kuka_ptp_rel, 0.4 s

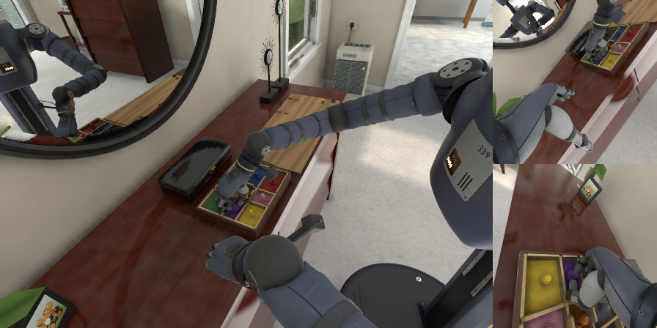R joints 56 23 -58 81 50 -63 10, 634 -53 809, 0 0 -100, 80 60 1, 9, tips 18 30 107, 18 63 108, 7 45 65, -10 42 58, -22 41 52. L joints 101 63 -101 109 -90 51 -173, 539 226 951, 0 0 -100, -77 64 0, 96, tips 15 12 123, 21 -106 124, 4 -106 125, -13 -107 122, -28 -104 102. Torso joints 628. Base. Camera 443 475 1461, 19 -73 -65, -98 -18 -9

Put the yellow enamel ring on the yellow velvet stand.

R: PTP_REL {A1 1.10, A2 0.43, A3 0.59, A4 1.31, A5 0.72, A6 -1.84, A7 0.45}
R: GRIP(17.9)
R: SET_thumb({thumb_x -0.6, thumb_y -5.2, thumb_z 0.1})
R: SET_index({index_x -1.0, index_y 6.9, index_z 0.0})
R: SET_middle({middle_x 0.0, middle_y -1.1, middle_z 6.0})
R: SET_ring({ring_x 0.4, ring_y -1.0, ring_z 4.0})
R: SET_little({little_x -0.4, little_y -1.0, little_z 3.6})
